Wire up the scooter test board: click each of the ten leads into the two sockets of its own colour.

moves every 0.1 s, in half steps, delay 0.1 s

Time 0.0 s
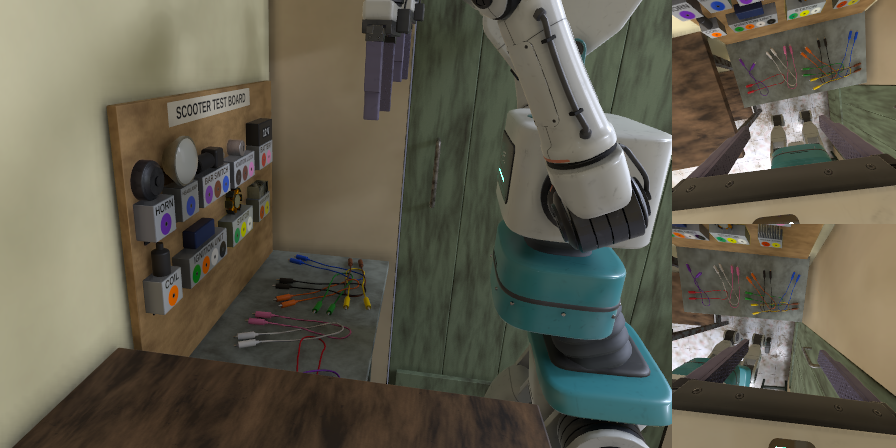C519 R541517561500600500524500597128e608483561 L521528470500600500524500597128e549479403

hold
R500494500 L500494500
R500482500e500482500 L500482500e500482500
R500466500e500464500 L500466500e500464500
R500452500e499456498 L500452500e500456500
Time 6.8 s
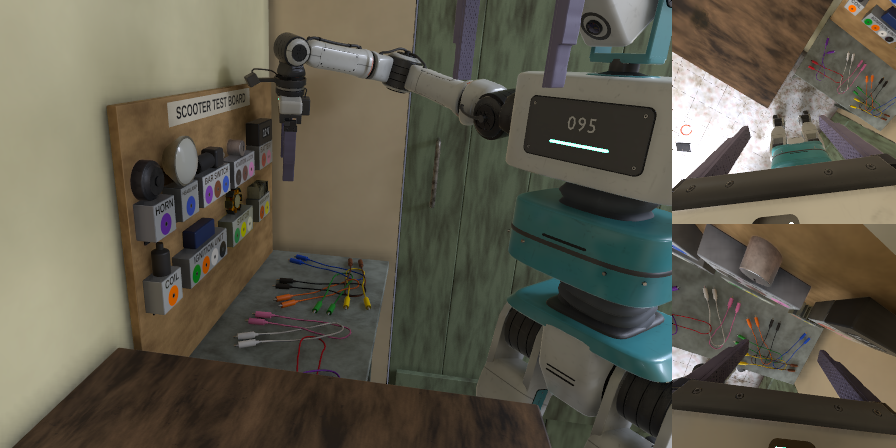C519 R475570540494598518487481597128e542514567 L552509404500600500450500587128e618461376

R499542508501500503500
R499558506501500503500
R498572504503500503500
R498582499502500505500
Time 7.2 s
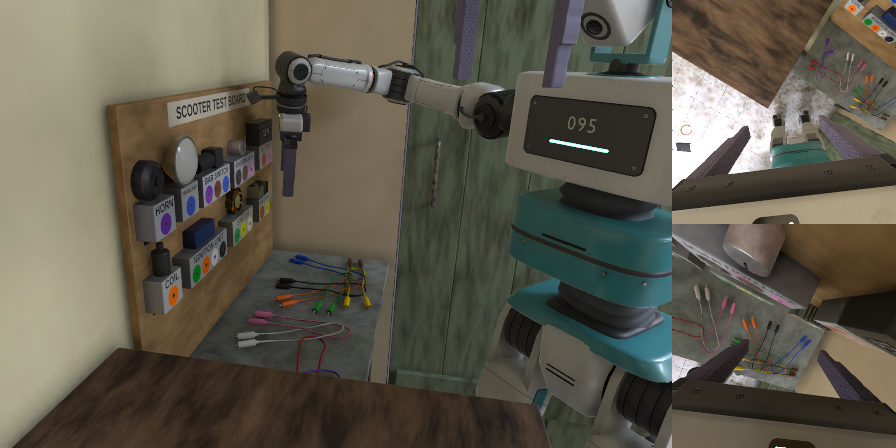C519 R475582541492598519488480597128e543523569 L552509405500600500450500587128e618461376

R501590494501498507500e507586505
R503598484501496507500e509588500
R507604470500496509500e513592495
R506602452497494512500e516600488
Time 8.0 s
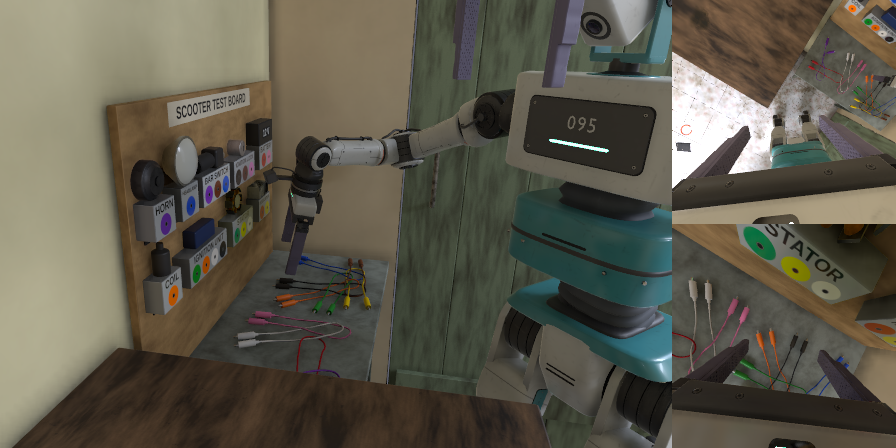C519 R477624521475596514484482597128e550566562 L552509405500600500450500587128e619461376

R514552388486492522500e536592453
R516536385484494521500e537586446
R515520382481496522500e538578443
R515504386480496522500e539568441
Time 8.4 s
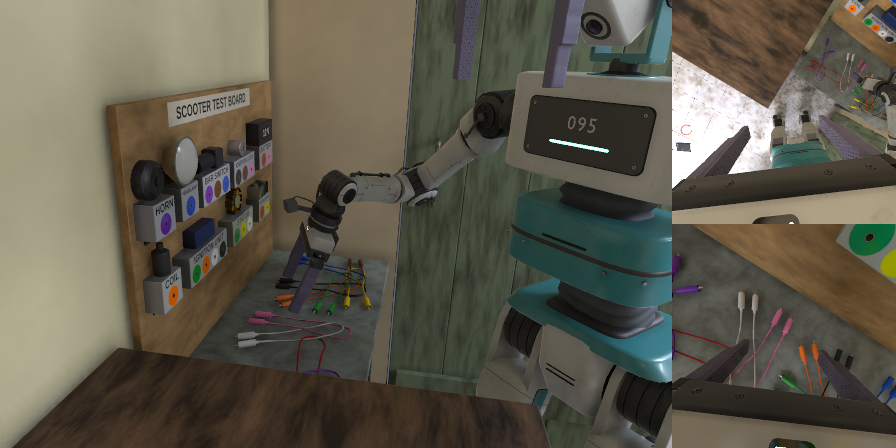C519 R481632496459591501482491598128e558585551 L552509404500600500450500587128e619461376

R515490391480496522500e539558441
R513482401480498520500e536548444
R510476413481500518500e532540446
R511472426482502516500e530532452
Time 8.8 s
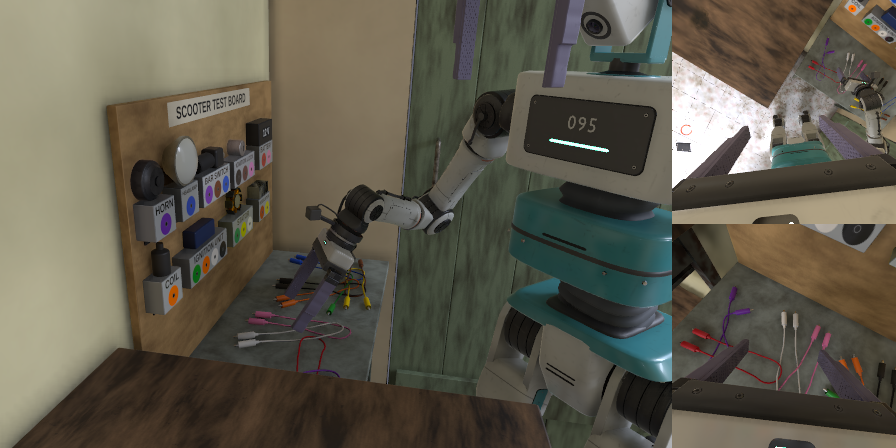C519 R484629474446583488481502598128e565596538 L552509405500600500450500587128e619461376

R509472440485502513500e524524460
R509476456489502510500e518518469
R505480469492502508500e514512478
R502490481494500504500e507506488
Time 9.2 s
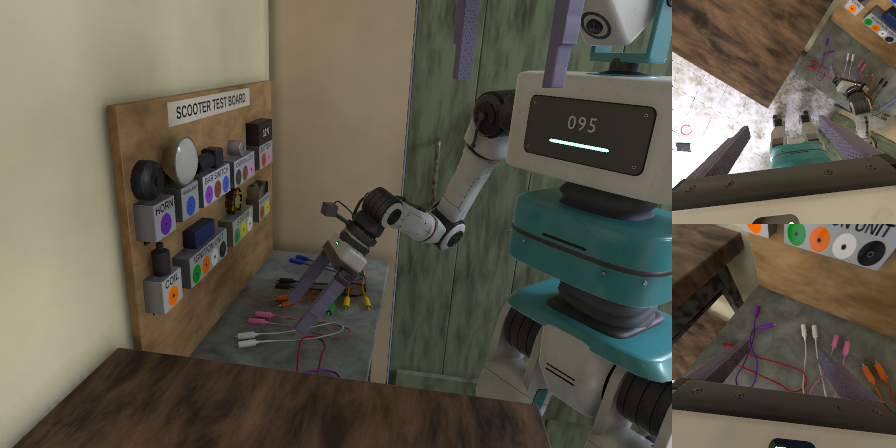C519 R485623463439577482483509598128e570600530 L552509404500600500450500587128e619461376

R501496492
hold
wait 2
L499500502
L496504514506500501500
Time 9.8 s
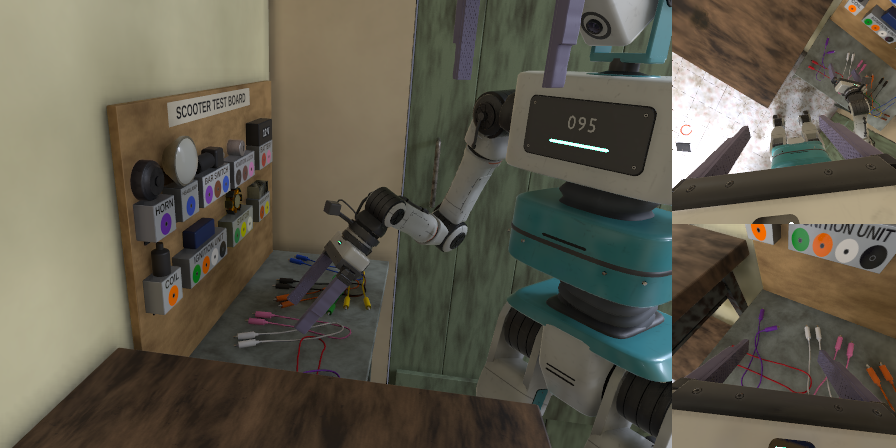C519 R486622462438576480482511598128e570601530 L552509405500600500450500587128e618461376

L488510536515500500500
L482516562526498501500e485506500
L476516590538496499500e480508500
L472510614549492498500e473514497
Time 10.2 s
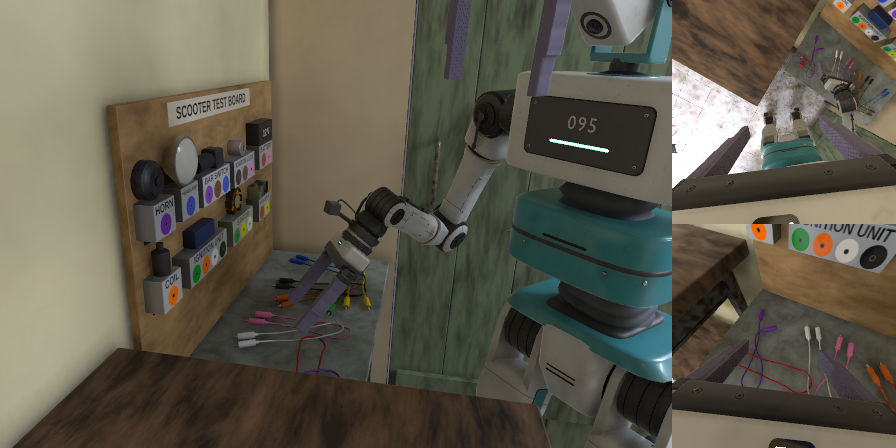C519 R486623462438576480482511598128e570601530 L549512415500599515449487585128e615463375

L468500632559488495500e467520494
L462484645567482492500e464524493
L458464650574476487500e460526491
L450444644577470479500e458530490
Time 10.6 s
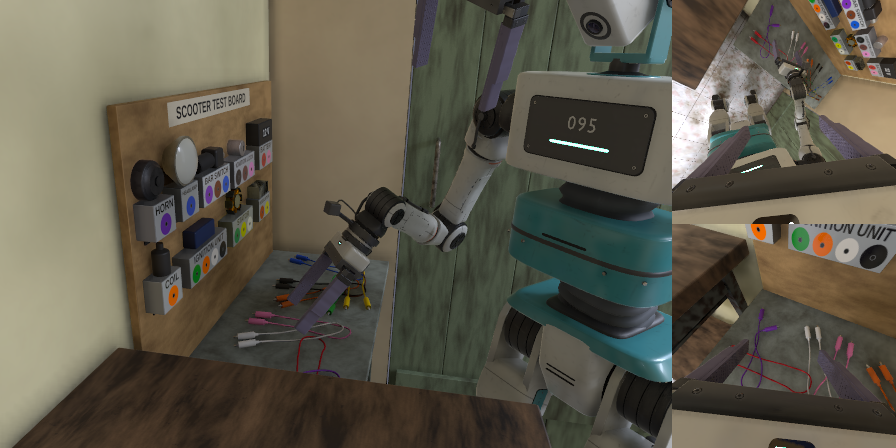C519 R486623462438576480482511598128e570601530 L541510444501582557439455565128e607468375

L440428627578464471500e458534490
L428418604579458465500e460536491
L415416579575456459500e462538492
L406424550570454454500e464536493
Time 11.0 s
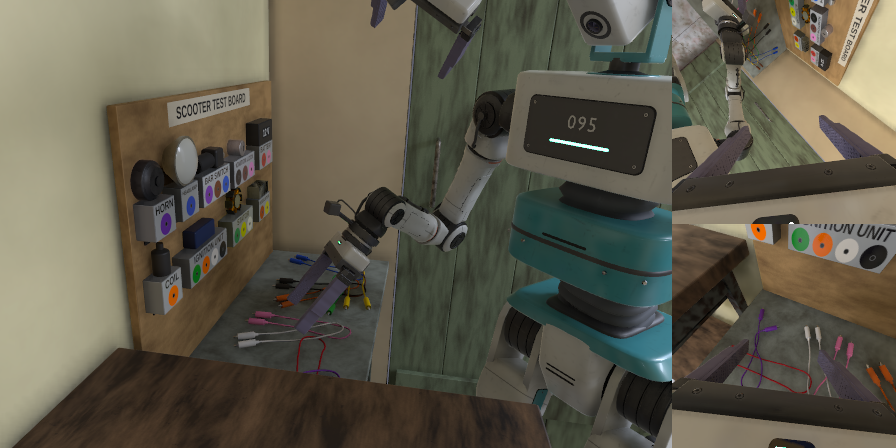C519 R486623462438576480482511598128e570601530 L528495470493539592415449515128e598475374

L401438526565456452500e466536492
L401458507557460451500e468538493
L407476494548464451500e474534495
L421492487539470456500e479528497
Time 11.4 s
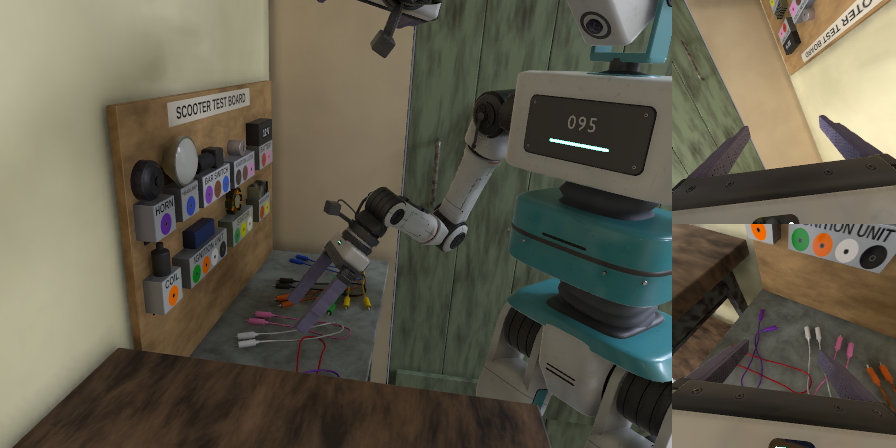C519 R486623462438576480482511598128e570601530 L506483475471502596405487471128e591482373

L436502487531476464500e484522497
L453506488523482473500e486518496
L471506492514488484500e493512497
L487504494505494493500
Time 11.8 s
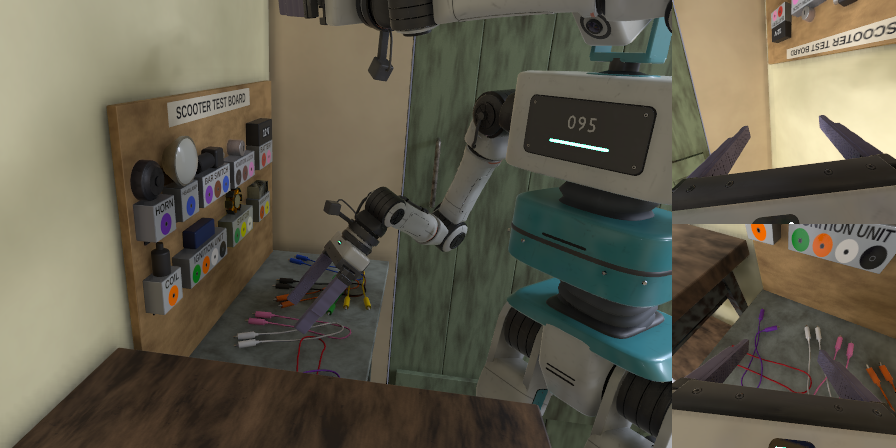C519 R486622462438576480482511598128e570601530 L494484472455492589412518457128e588486373

hold
L500498500500500500500
hold
hold
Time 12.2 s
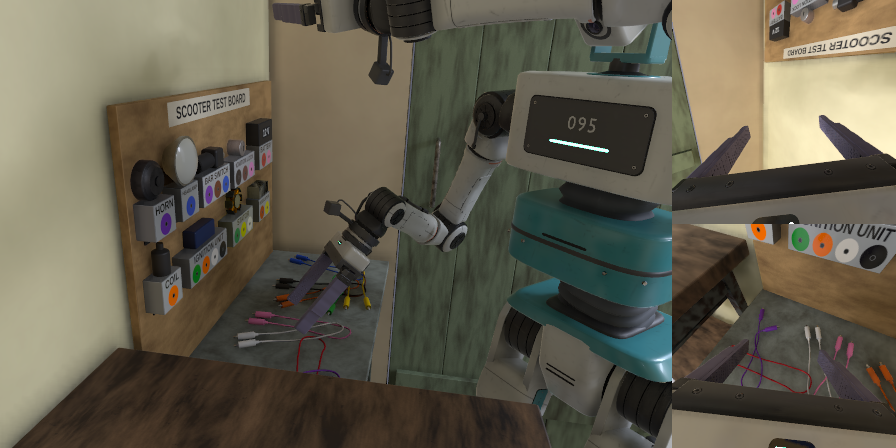C519 R486623462438576480482511598128e570601530 L493484472453492588413521456128e588486373

L500502500501500498500
L496506500503498493500
L485514500508496486500e489518495
L475520502514494478500e481532494
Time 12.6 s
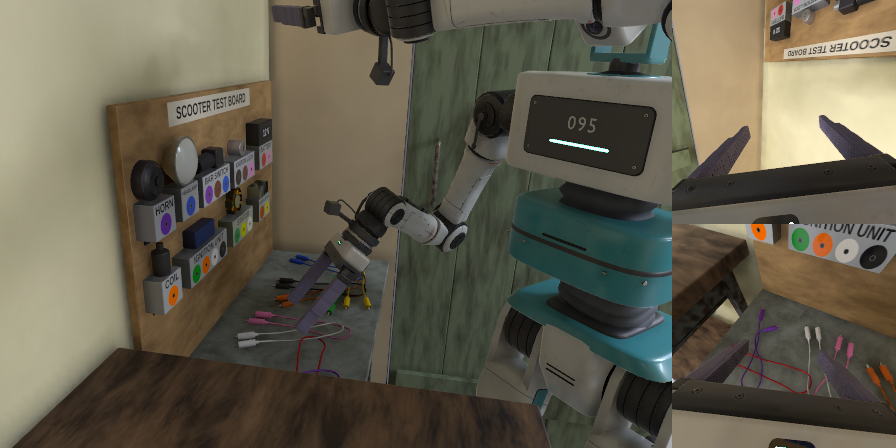C519 R486622462438576480482511598128e570601530 L492485472452492587415527455128e587488373

L465528500521490468500e477540492
L460534498525486458500e475548491
L455540493532484451500e473558492
L447546486539480445500e472568494
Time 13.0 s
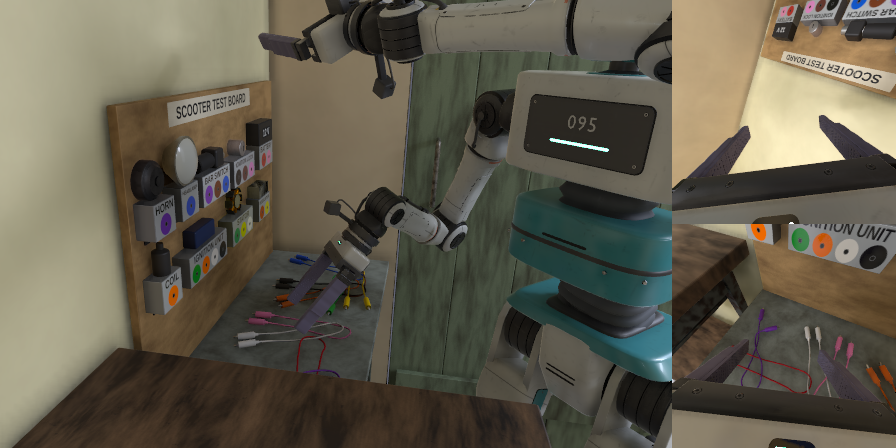C519 R486623462438576480482511598128e570601530 L483492471441492580432559457128e582498371

L441552476545476441500e472578494
L436556461554472436500e474586495
L436566448560468433500e477594498
L434574432567464431500e482602501
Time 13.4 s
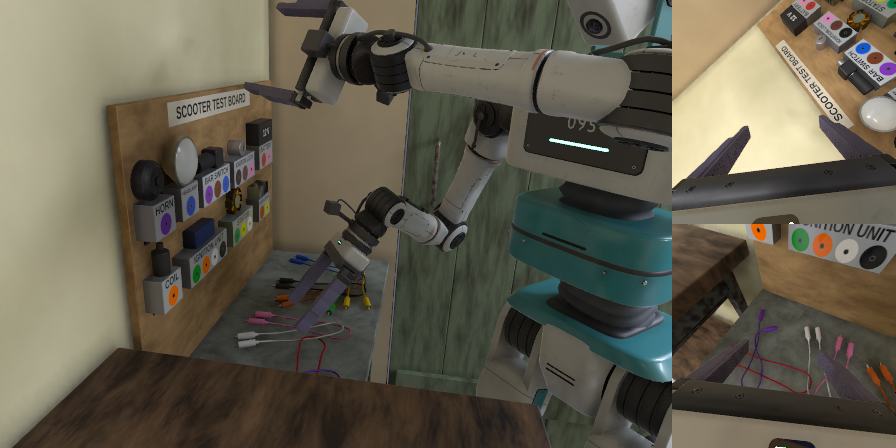C519 R486622462438576480482511598128e570601530 L469505463423496564478595479128e576516371

L438588418573460429500e487606505
L444602403575454428500e495608511
L455620393576450431500e500604515
L472634385577446433500
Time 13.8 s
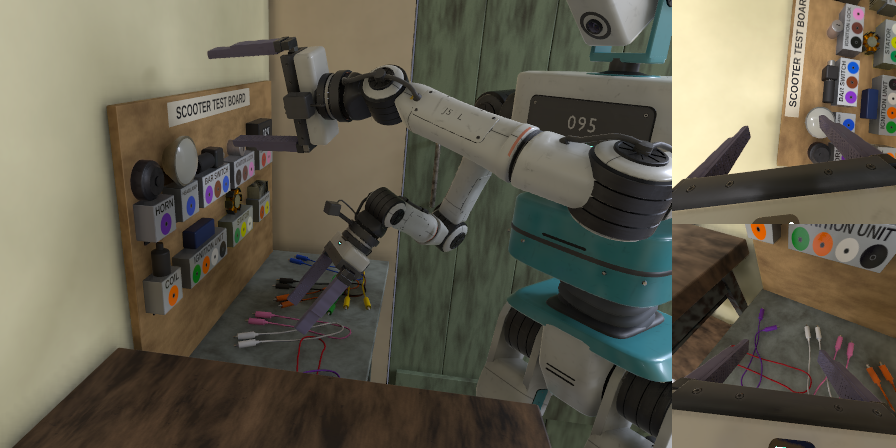C519 R486623462438576480482511598128e570601530 L457528443408514537528588537128e575539372

L488646383577442435500
L504654386572438440500e518590523
L523658394566438444500e521586527
L537654405560440448500e524574524
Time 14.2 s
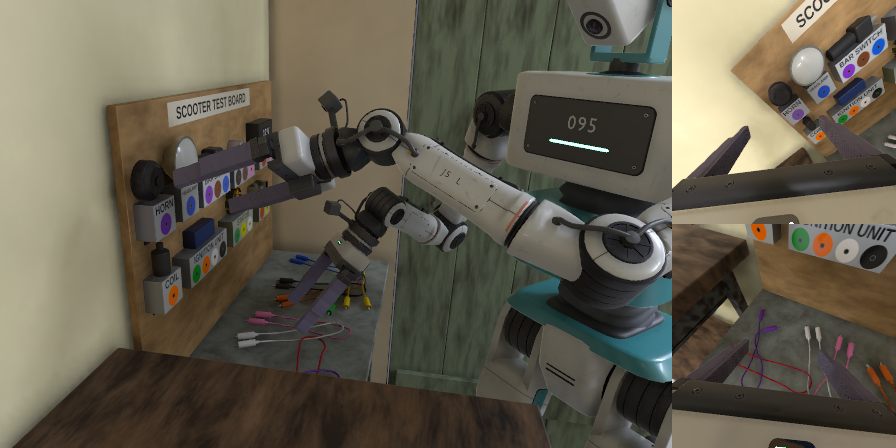C519 R486623462438576480482511598128e570601530 L457562417411544512529536589128e579559376

L550644417551442453500e523560523
L556630433543448458500e523552523
L555610450533456464500e520542520
L549586463525464472500e515530515
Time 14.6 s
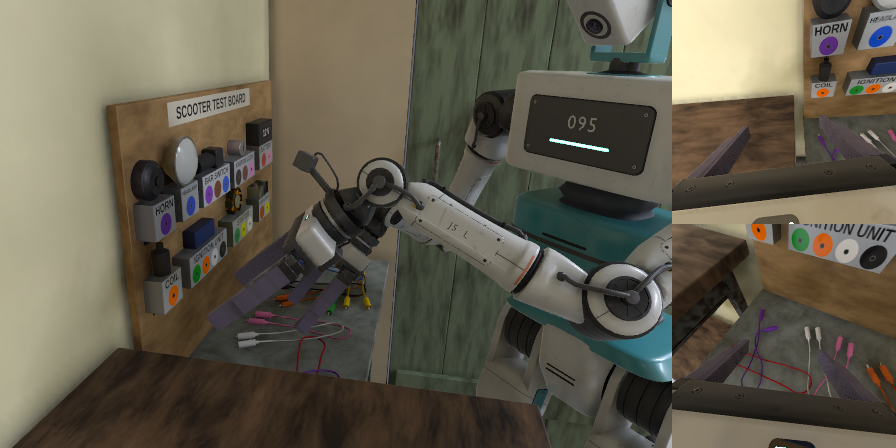C519 R486623462438576480482511598128e570601530 L469591402427569499496498600128e585571381

L538560473518474479500e510520511
L524536484510484487500
hold
hold
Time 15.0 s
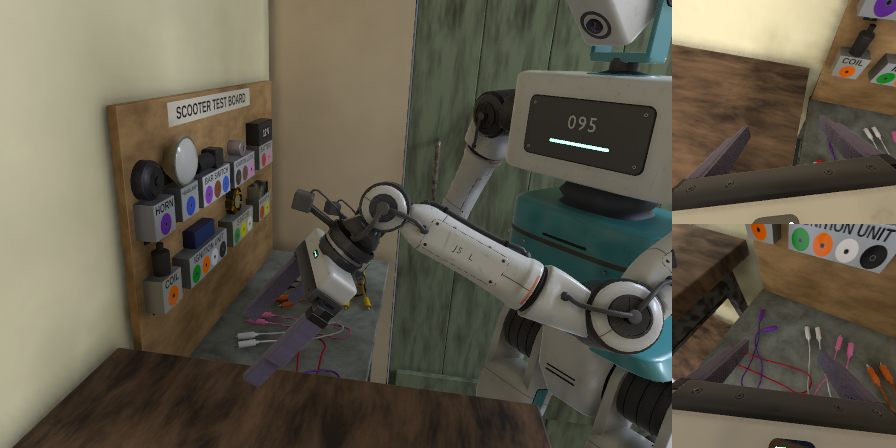C519 R486623462438576480482511598128e570601530 L475600398435576497482489598128e587574382

hold
L500500500
R500500500500500500460
R501502498502494501460
R504504495504488500460
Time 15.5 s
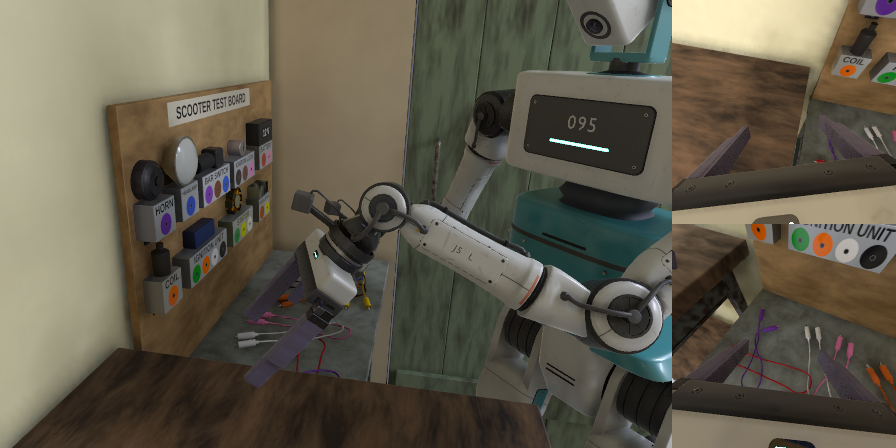C519 R486623462438576480481511598128e570600531 L475600398435576497482490598128e587574382

R509508495504480500460
R511510494506472501460
R511510494507466499460
R512510492507464499460
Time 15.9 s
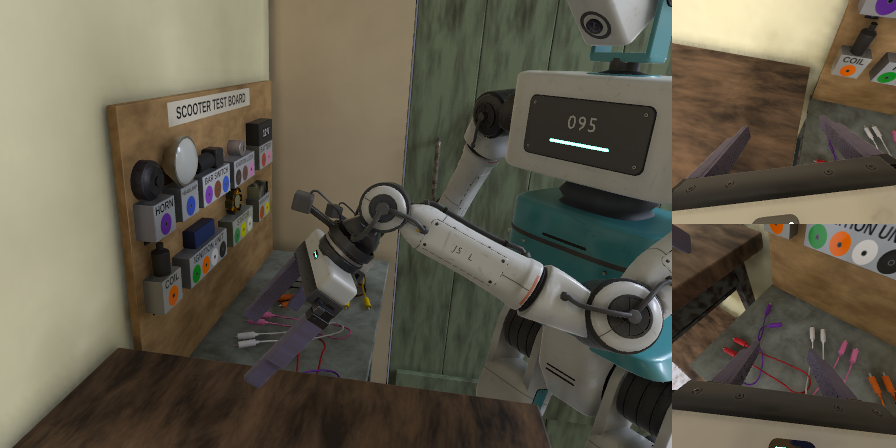C519 R488624461442577473465506593075e568597537 L475600398435576497483490598128e587574382

R511510494509464500463
R511510494509462500500
R510510493507462499500
R510510493507464499500
